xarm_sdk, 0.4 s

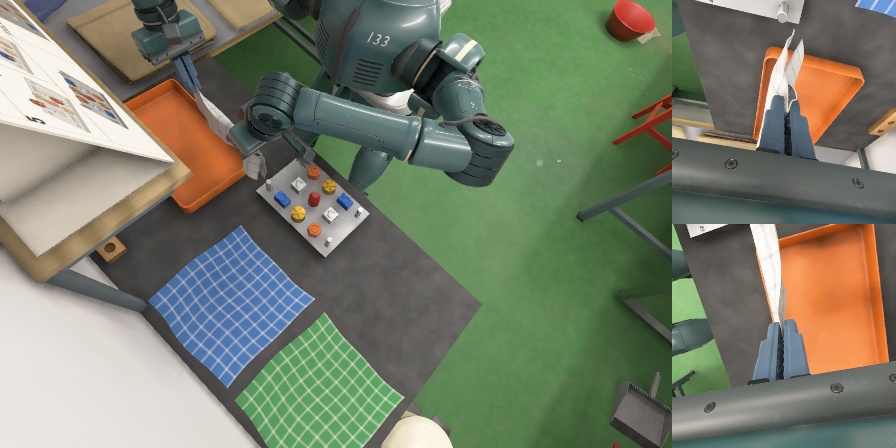R 415 -178 198, 4 34 -94, 99 -13 0, 3. L 437 8 199, -3 -34 -94, 99 -11 1, 3. Base. Camera 696 305 800, -37 -11 -92, -62 77 16
right.set_servo_cartesian([414.8, -178.3, 197.6, -179.8, -20.2, 82.6])
right.set_gripper_position(24)
left.set_servo_cartesian([437.1, 7.9, 199.1, 179.6, 19.9, 83.5])
left.set_gripper_position(23)
base.move(0.0, 0.0, 0.0)

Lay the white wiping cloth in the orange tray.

right.set_servo_cartesian([406.4, -249.7, 186.9, -179.7, -20.0, 82.5])
right.set_gripper_position(31)
left.set_servo_cartesian([429.2, -63.1, 189.2, 179.4, 20.0, 83.4])
left.set_gripper_position(30)
base.move(0.0, 0.3, 0.0)
